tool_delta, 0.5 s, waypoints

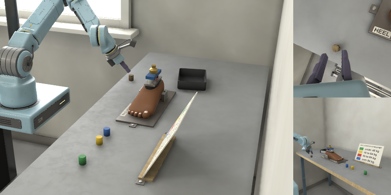R -71 606 1643, 58 80 15, 26 -1 -96, 36. Camera 667, 1 41 91, 100 -2 0

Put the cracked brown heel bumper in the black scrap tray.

R494494497501500499500
